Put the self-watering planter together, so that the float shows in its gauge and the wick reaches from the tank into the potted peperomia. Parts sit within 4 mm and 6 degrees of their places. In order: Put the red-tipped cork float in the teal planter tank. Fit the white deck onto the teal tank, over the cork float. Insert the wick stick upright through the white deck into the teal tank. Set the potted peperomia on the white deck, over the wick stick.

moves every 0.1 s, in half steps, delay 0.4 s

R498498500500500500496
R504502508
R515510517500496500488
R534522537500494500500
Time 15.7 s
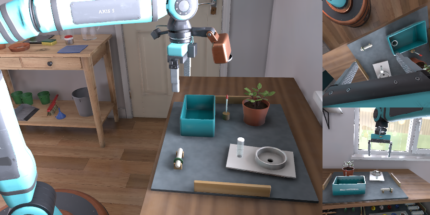C529 R508596460500600500535500594110

R552536554500490500490
R567548569500490500500
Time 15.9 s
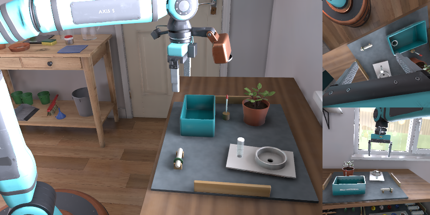C529 R509596460500600500535500594106

R577554581500488500490
R582558587502486500500
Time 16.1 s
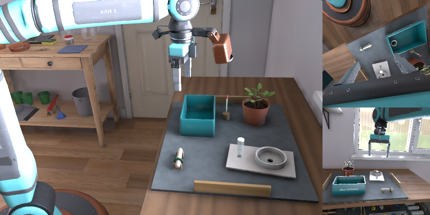C529 R510597461500600500534500594097

R584558589502486498490
R584560589502486498500
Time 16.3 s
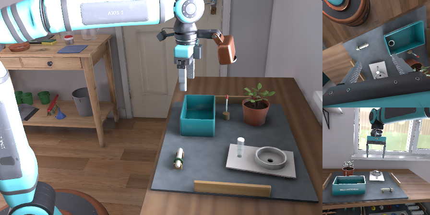C529 R514600465500600500532500595087

R584558589500486498489
R584558589500486500500
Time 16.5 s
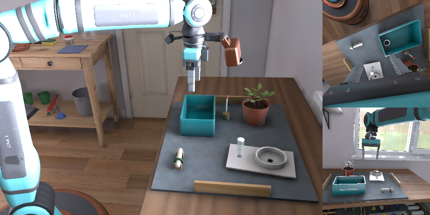C529 R521604472500600499529501596077

R586558589500484500488
R581556585502486500500
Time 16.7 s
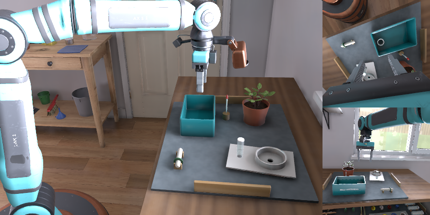C529 R528609479500600500525500597067

R577554581502486500500
R565544569502490498500
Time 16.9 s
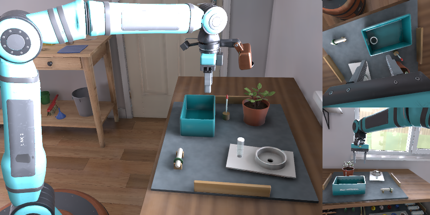C529 R534614486500600500521500598056

R550536554502492498500
R531522535
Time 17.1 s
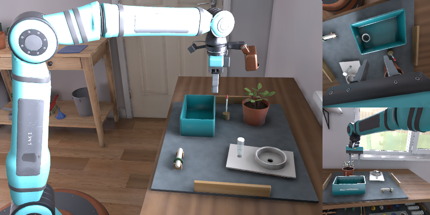C529 R541619494499600499517501599044

hold
R506502506500498500500
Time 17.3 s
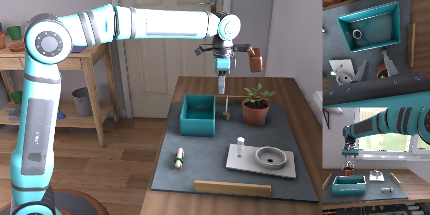C529 R548624500499600500513500599044

R500498500
hold
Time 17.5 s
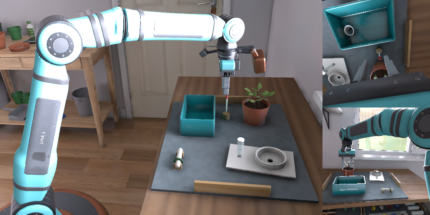C529 R552627505500600500511500599044

hold
hold
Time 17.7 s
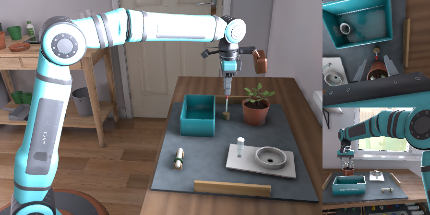C529 R553628506500600500510500599044

hold
R496494498
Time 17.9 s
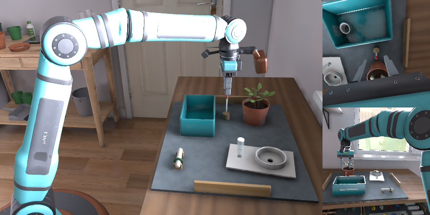C529 R554628506500600500510500600044

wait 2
R496508498
R496520498
R498534498
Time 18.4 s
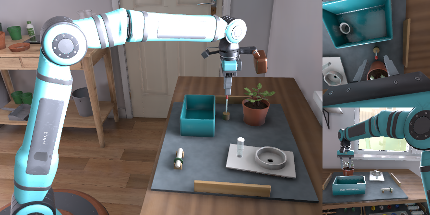C529 R554628506500600500510500600044

R498538498
R498534498
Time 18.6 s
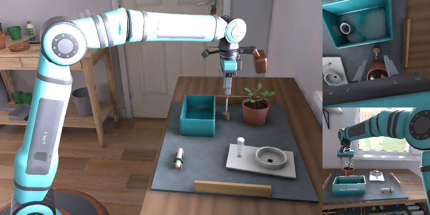C529 R553628506500600500510500600044

R498526498
hold
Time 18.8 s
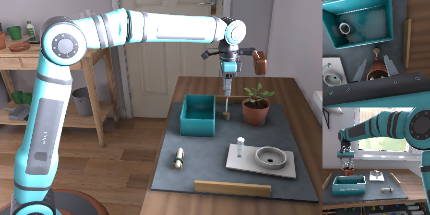C529 R553630506500600500510500600044

hold
hold
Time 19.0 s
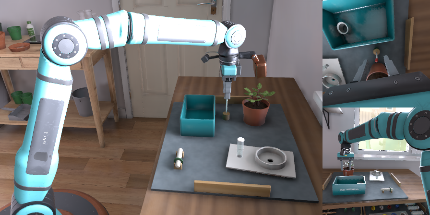C529 R553633506500600500510500600044

R496498500500500498464
hold
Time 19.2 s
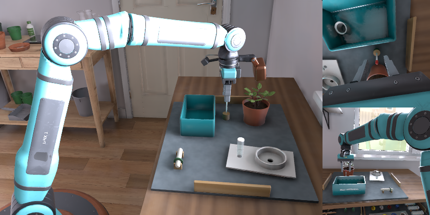C529 R553635506500600500510500600044

hold
R498496498
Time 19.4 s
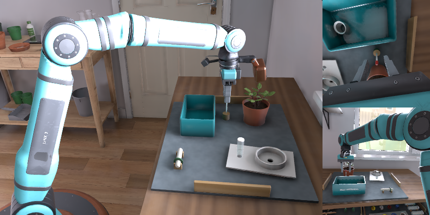C529 R553636506500600500510500600044

R498492498
R498474498
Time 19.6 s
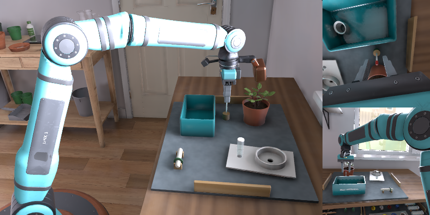C529 R553636506500600500510500600027

R498450498
R496416496
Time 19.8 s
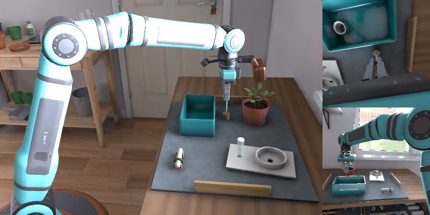C529 R553636506500600500510500600007

R488390492
R463380475
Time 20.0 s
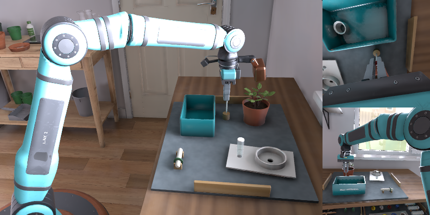C529 R553636506500600500510500600007

R436384459
R407406438
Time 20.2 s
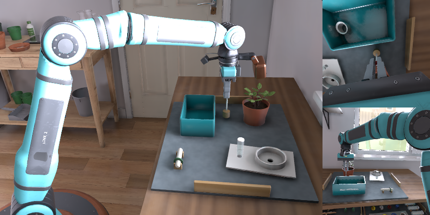C529 R553632506500600500510500600007

R389434426
R379468419
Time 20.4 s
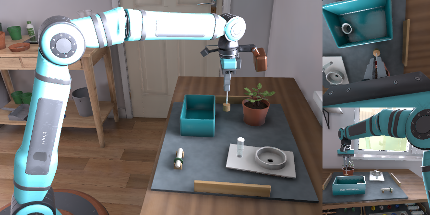C529 R553623505500600500510500600007

R379500419
R401542434
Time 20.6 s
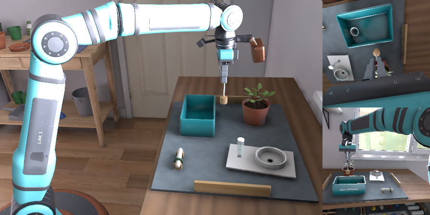C529 R548614502501600500510500600007

R430576455
R463586477500500502500
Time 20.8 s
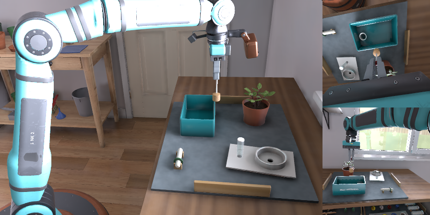C529 R539609496501600500510500600007

R484576489
R494548494
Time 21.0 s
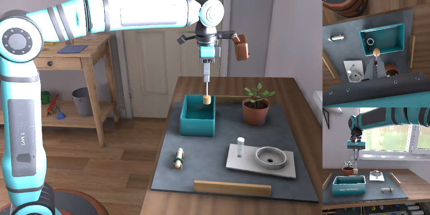C529 R529609489501600500510500600007

hold
hold
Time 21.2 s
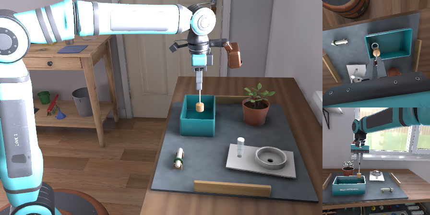C529 R524616486501600500510500600007

hold
hold
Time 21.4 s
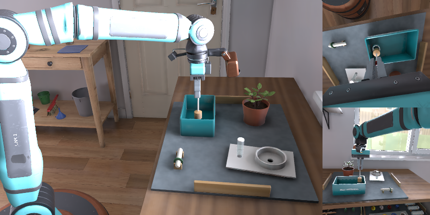C529 R523622485500600500510500600007

R496508500
R496520502
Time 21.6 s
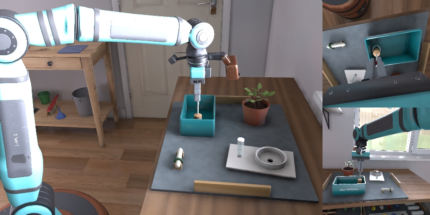C529 R523624485500600500510500600007

R496530502498500498500
R496532500
R496532500
R496532498500500500500
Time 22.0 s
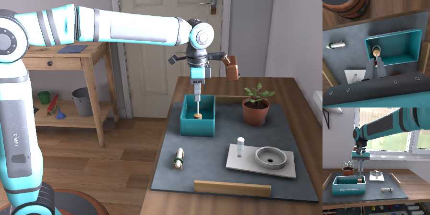C529 R523624485500600500510500600007

R498528498
R498522498
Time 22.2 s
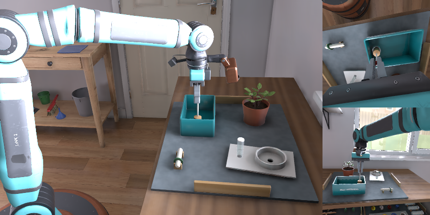C529 R523627485500600500510500600007

R498512500
hold
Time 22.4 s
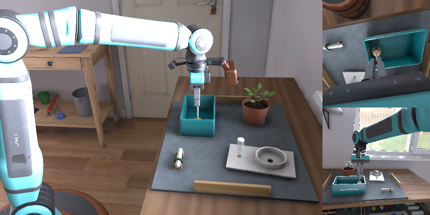C529 R523630485500600499510501600007

hold
hold
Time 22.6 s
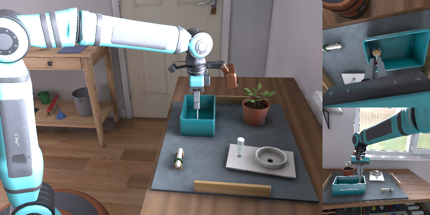C529 R523633485500600499510501600007

R498498498500500500521
hold
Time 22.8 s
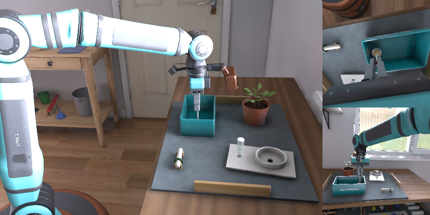C529 R523634485500600499510501600007

hold
hold
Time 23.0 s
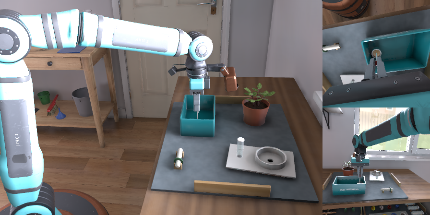C529 R523635486500600499510501600007

R498494500
R498478500
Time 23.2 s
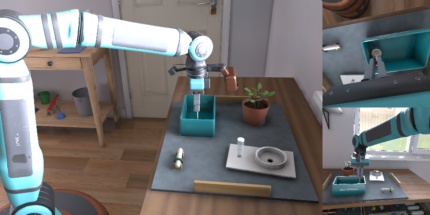C529 R523635485500600499510501600020

R500458496500500500507
R515440481
R536434460500500500513
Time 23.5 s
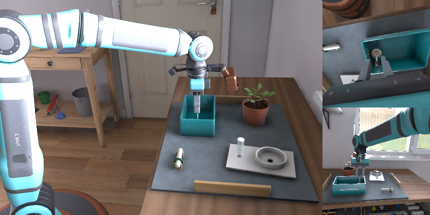C529 R523635485500600499510501600028

R563452435
R583476417500500500513
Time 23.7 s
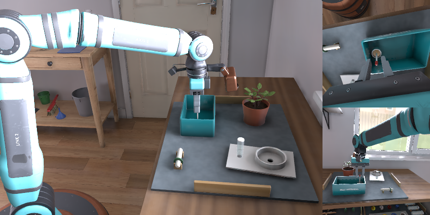C529 R523634485500600499510501600028

R592500406
R596516402500500498512
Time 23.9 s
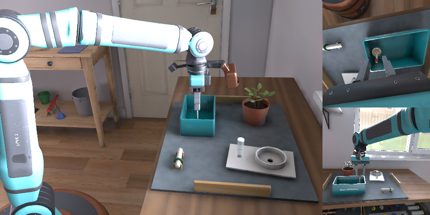C529 R523630485500600499510501600035

R596526402
R596532404500500498512
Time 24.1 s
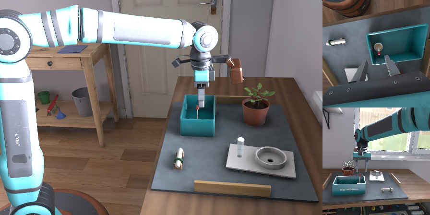C529 R527625481500600499510501600048

R594538404
R594542404500500500512
